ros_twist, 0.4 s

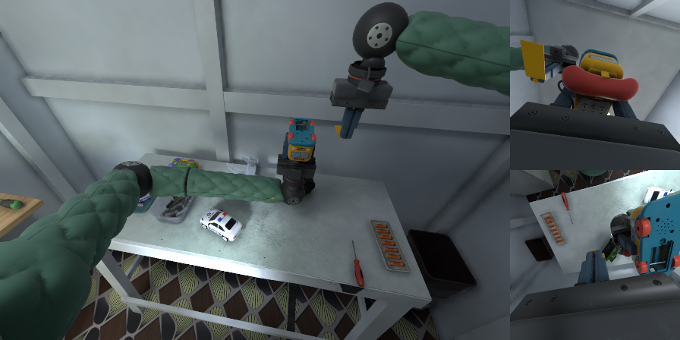R 636 -137 434, 1 1 -100, 0 100 1, 4. L 651 -28 397, 0 0 100, -1 100 0, 57. Base. Head 9 39. Camera 149 12 690, 76 13 -64, 16 -99 0

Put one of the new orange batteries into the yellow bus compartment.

right_twist: {linear: {x: -0.029, y: -0.124, z: -0.158}, angular: {x: 0.00, y: 0.00, z: 0.00}}
right_gripper: {position: 0.000}
left_twist: {linear: {x: -0.001, y: -0.002, z: 0.000}, angular: {x: 0.00, y: 0.00, z: 0.00}}
left_gripper: {position: 0.047}
cmd_vel: {linear: {x: 0.000, y: 0.000}, angular: {z: 0.002}}
head: {pan: 0.00, tilt: 0.00}
